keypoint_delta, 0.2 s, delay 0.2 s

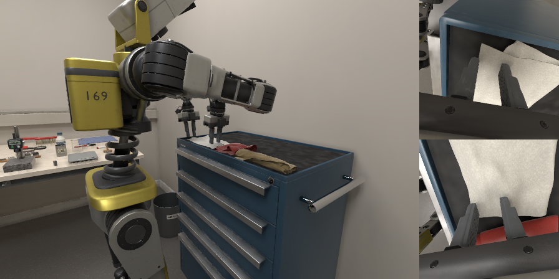R 25 187 899, -6 99 14, 80 -3 60, 30. L -100 188 1068, 12 99 -10, 81 -4 59, 28. Base. Camera 614, 0 20 98, 100 0 0

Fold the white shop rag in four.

R487512493503500495503500495 L496511494499500503497501505 B500500500
